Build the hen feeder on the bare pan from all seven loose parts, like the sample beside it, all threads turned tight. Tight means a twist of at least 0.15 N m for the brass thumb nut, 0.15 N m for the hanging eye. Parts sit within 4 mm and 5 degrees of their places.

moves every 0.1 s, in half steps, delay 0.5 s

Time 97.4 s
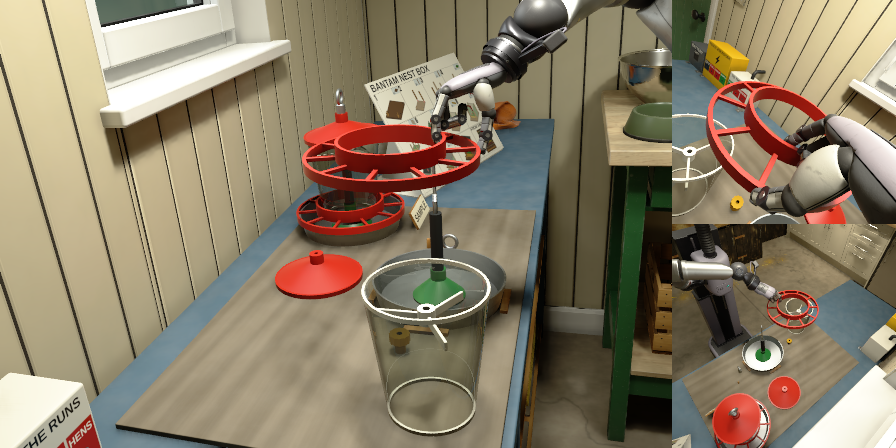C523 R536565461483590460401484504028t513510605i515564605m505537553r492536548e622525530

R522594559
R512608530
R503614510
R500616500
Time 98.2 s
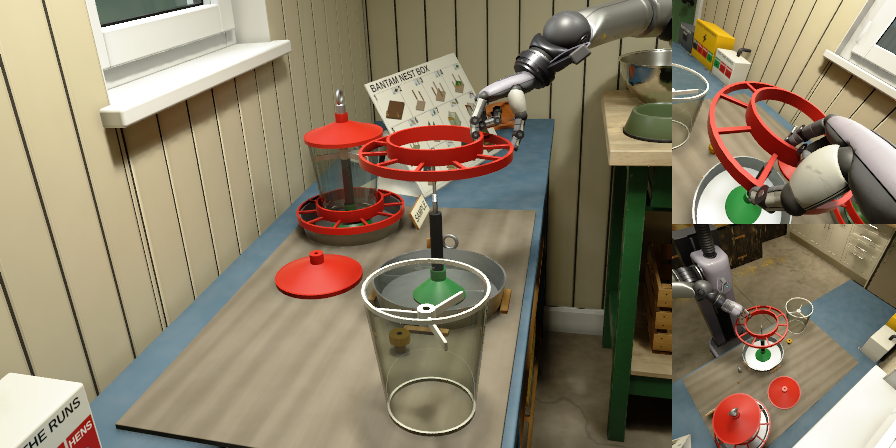C523 R553579492483590460401484506028t515510605i514564605m505537553r492537547e646544552

R499606498
R499590498500500500500e477548508
R499562498e486540508
R501534497
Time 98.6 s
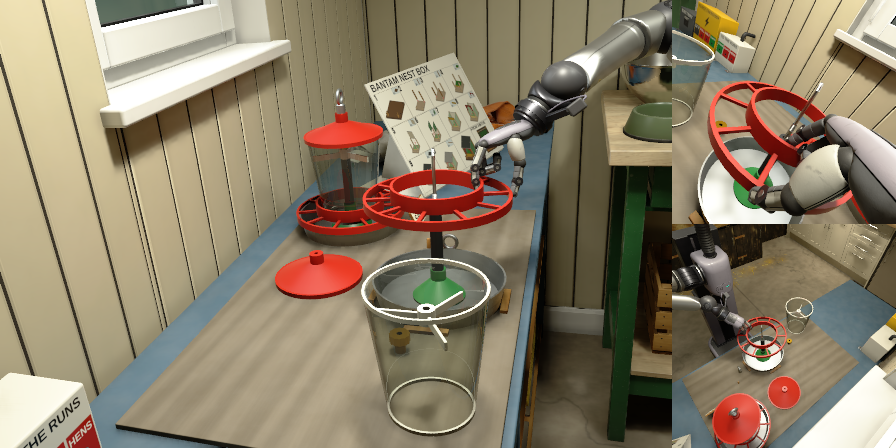C523 R553598493483590461401484506028t515510605i514564605m505537553r492537547e643550554

hold
hold
hold
hold
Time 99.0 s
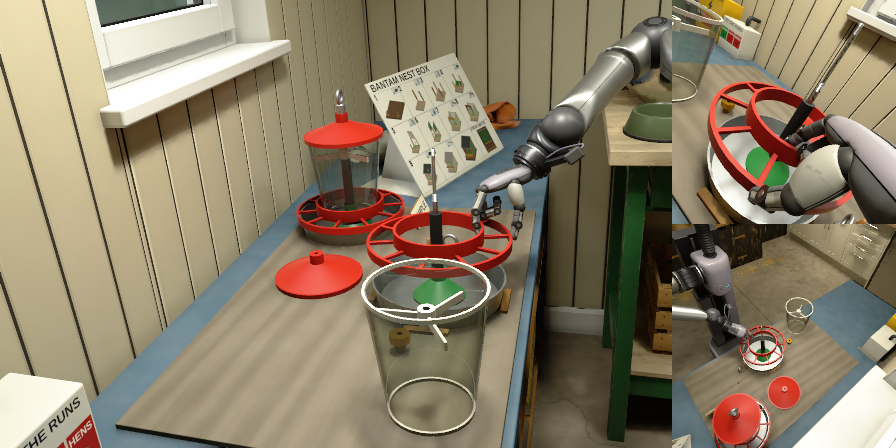C523 R553616493483590461401484506028t515510605i514564605m505537553r492537547e639557555

hold
hold
R497498499
hold
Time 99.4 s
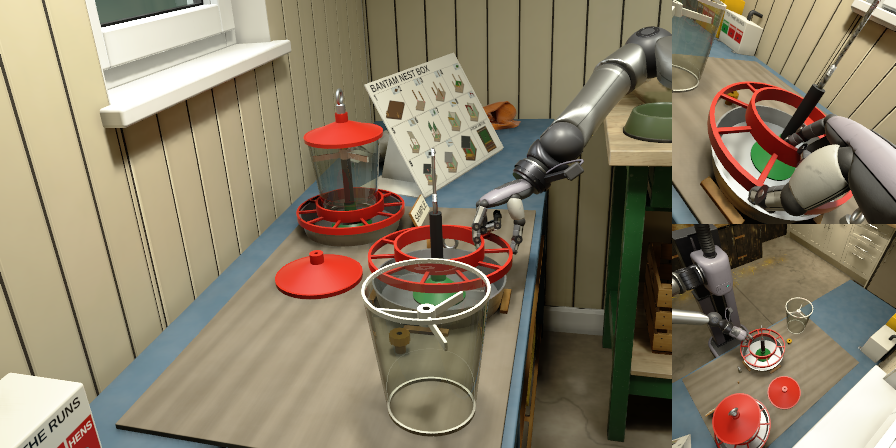C523 R553620493483590461401485506028t515510605i514564605m505537553r492537547e637560556

hold
hold
R501498497
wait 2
R499512498
R498524501502500499500
R499534503
R499534503503500498500
R500532500
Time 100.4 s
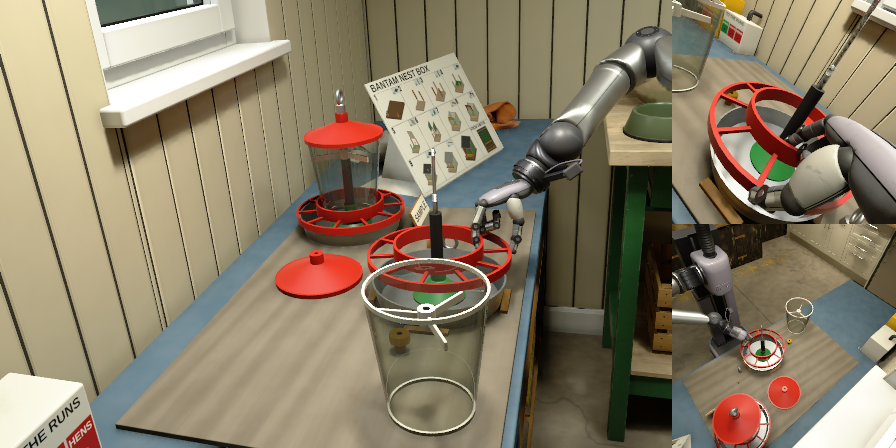C523 R553620493483590461401485506028t515510605i514564605m505537553r492537547e637560555

R500526500
R499524498t501530493
R499520498
R501516497
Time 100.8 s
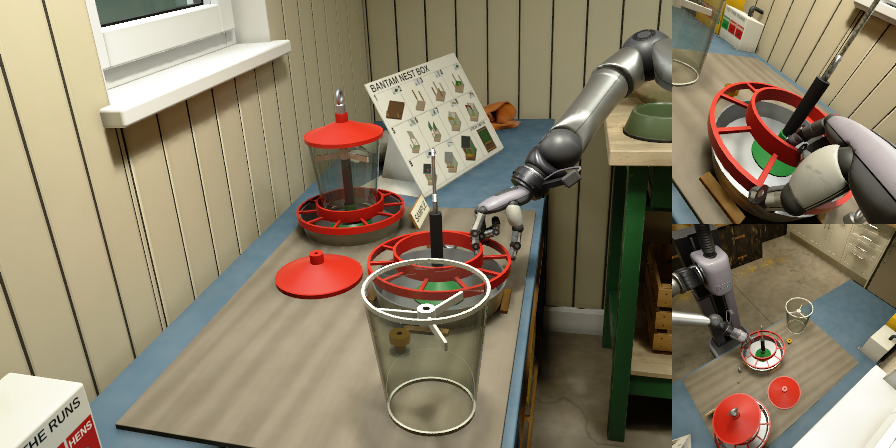C523 R553624493484591461401485506028t515510605i514564605m505537553r492537547e636561555

hold
hold
hold
hold
